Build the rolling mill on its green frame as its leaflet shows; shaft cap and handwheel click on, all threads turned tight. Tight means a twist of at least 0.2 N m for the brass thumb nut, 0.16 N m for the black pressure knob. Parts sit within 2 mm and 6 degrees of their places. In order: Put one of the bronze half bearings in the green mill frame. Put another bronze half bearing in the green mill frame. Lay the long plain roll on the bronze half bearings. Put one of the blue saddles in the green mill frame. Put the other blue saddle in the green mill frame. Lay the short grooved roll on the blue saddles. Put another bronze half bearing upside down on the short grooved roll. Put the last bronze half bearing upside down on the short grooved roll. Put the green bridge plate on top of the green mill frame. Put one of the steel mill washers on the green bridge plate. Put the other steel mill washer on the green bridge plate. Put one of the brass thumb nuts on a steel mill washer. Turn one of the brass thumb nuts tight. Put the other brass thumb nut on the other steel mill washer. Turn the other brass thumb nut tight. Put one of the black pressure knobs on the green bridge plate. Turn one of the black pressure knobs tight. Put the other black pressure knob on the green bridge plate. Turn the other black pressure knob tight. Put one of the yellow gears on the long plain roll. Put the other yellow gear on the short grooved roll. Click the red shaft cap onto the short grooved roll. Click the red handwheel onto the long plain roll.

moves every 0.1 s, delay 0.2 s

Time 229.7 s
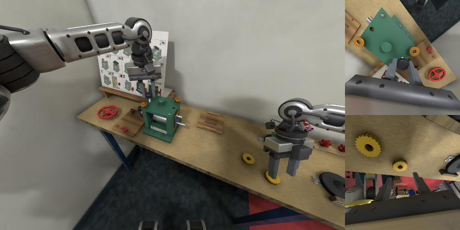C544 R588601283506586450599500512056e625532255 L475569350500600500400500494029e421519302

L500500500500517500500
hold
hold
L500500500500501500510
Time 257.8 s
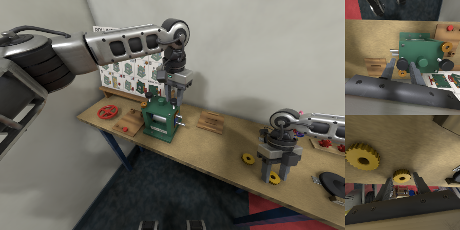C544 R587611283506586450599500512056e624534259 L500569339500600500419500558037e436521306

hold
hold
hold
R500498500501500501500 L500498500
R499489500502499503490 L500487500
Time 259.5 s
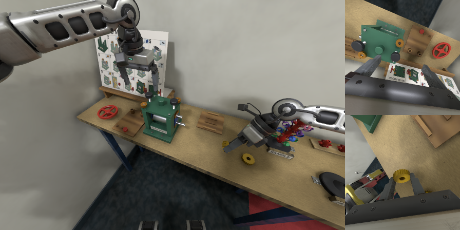C544 R548601310446584498562542567039e624534258 L466559351499599512404496528110e414515299

R450496536533492516500e487516523 L439516520505487499500
R458497530529494512500 L439517520505487499500
R467497524524497509500 L439517520505488498500
R478498516516498506500 L442522519505489498500
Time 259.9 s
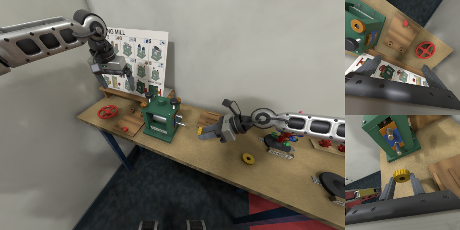C544 R526599326426562524543517589039e620539267 L439566359498598518400496509110e400520292

R486499509510499504500 L446528518504489498500
R493499504 L459540514503491499500
R498500502502500500500 L473549509503494500500
L486548504
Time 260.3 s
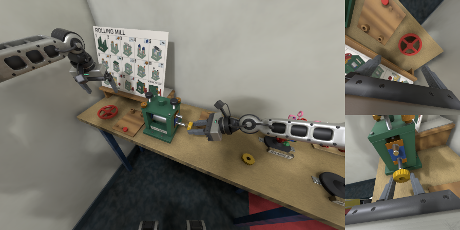C544 R518598331421550534540501592039e616545273 L415577368498597524400500492110e392526287

L495540502
L500528501
R500500500500500501500 L501517500
L501507500
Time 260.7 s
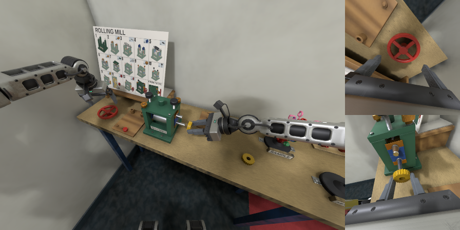C544 R517598332421550535540500592039e615545273 L410596369497597526401500489110e392534286

hold
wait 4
R500500499
hold
hold
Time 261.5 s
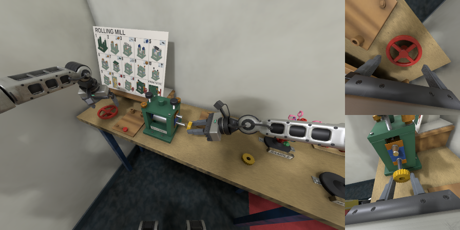C544 R517598332420550535540500592039e615545273 L410599369497597526401500489110e392536286

hold
R495499501
R491500502500500499500
R490500503
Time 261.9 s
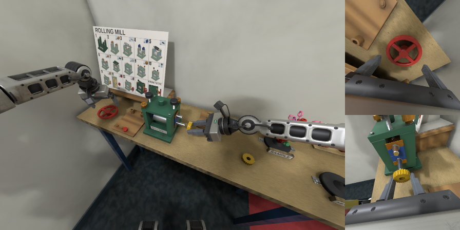C544 R517598332420550535540500592039e615545273 L410599369497597526401500489110e392536286

R493500503
hold
hold
hold
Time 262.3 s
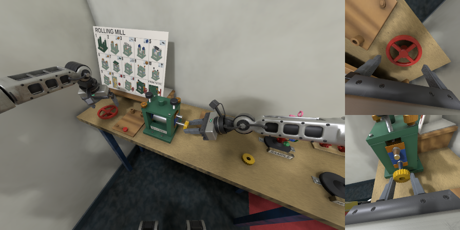C544 R514598333421550535540500592039e613543277 L410599369497597526401500489110e392536286

R492500502
R486500505
R482500507
R483500507
R487500505e491504509 L500500499
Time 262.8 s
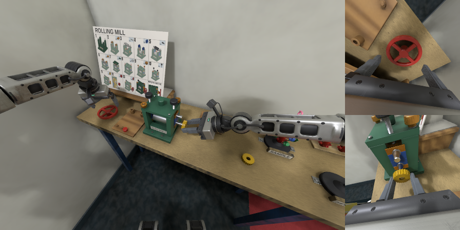C544 R511598334421550535540500592039e611542280 L410599369497597526401500489110e392536286

R492500503e496507503
R496500501
R498500500500500500512
hold
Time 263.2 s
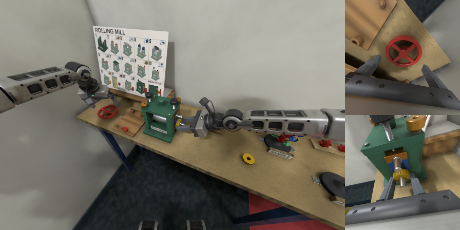C544 R506598336421550535540500592039e607543284 L410599369497597526401500489110e392536286

hold
hold
R502499499
R509493496499500499500
R518488492497500498500
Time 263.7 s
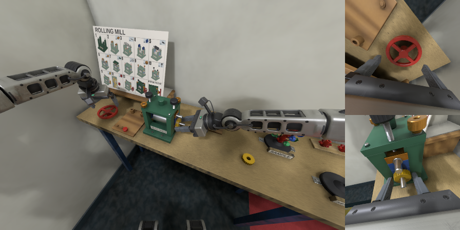C544 R505598337421550535540500592051e607543284 L410598369497597526401500489110e392536286

R530491485489500491500
R541497478481501484505
R551500473475503478500
R558503469471505473500
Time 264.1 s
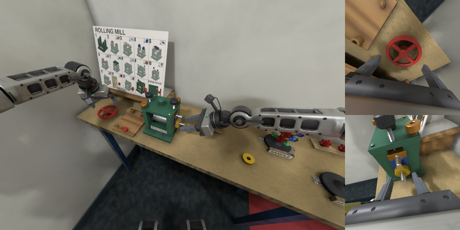C544 R513595333424557531540504591051e612539280 L410598369497597526401500489110e392536286

R562503467471506470500
R563501466472507469500e504478494
R564500467475509467500e499479499
R564499468477509466500 Le500499500
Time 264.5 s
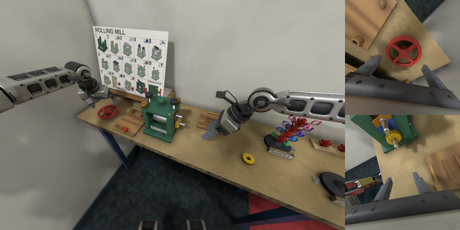C544 R536595320452587506551522583056e617530273 L410598369497597526401500489110e392536286

R560499469479509466500
R554499473482508467500
R541508480486506470500
R526513489490505475500
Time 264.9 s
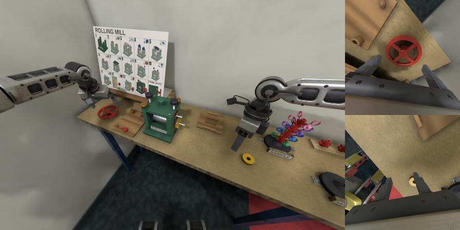C544 R562595307495597478571519568056e617523273 L410599369497597526401500489110e392536286

R513514494493504483500
R506511497496502489500
R503506499
R501503500499500498500
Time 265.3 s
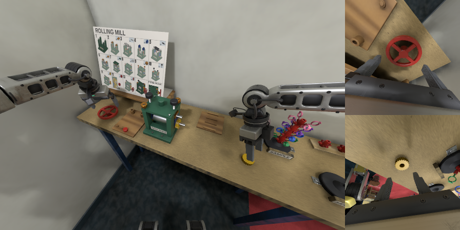C544 R574600300526589462580503560056e612523279 L410599369497597526401500489110e392536286

hold
hold
hold
hold
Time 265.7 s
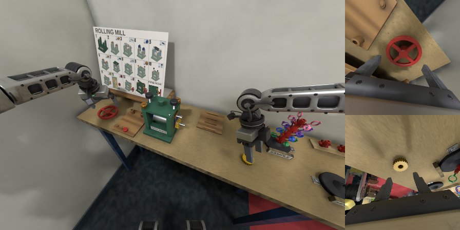C544 R575602300530587460580500560056e610524282 L410599369497597526401500489110e392536286

hold
R500508500
R500515500
R500520500
R499520501
R500515500
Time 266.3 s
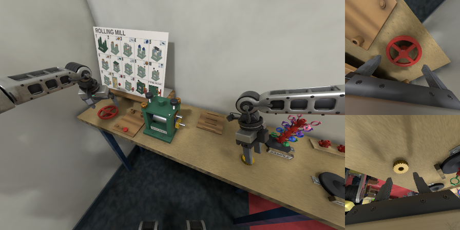C544 R575605300530587460580500560056e609525283 L410599369497597526401500489110e392536286

R500509500
R500504500
R500502500500500500476
hold
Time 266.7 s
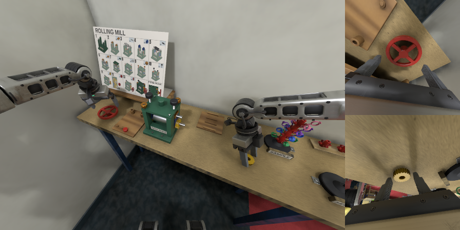C544 R575611300530587460580500560056e608528284 L410599369497597526401500489110e392536286

hold
hold
R500498500501500501500
R499488500502499504500
